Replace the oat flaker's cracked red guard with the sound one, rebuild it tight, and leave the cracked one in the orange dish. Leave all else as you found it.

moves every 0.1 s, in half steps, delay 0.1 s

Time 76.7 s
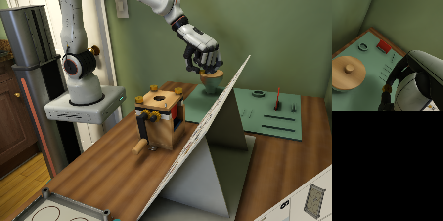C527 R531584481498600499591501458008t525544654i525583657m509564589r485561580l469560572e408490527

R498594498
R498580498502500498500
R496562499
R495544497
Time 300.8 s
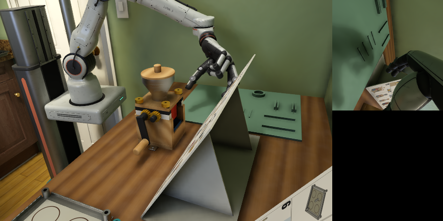C527 R531585458451563440580506441122t522494677i533638678m509638678r486557594l469555585e439500526

R460434528531494479500
R457436524531496479500
R454436521531496479500
R452438515532494481500
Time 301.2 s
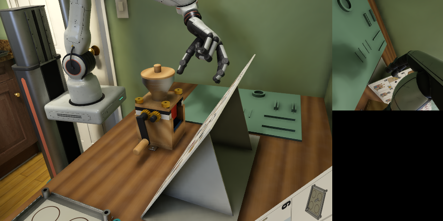C527 R523573466464581453584506446123t522494677i533638678m509638678r486557594l469555585e418491528

R449440509532494481500
R448442505531496479500
R446442502531496479500
R447444499529494480500
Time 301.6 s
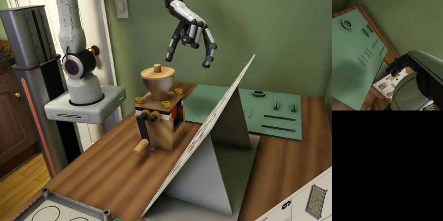C527 R514561471479594472588505452123t522494677i533638678m509638678r486557594l469555585e398489531

R449448499530494482500
R455456498526496484500
R464462499520498487500
R474472500515498492500
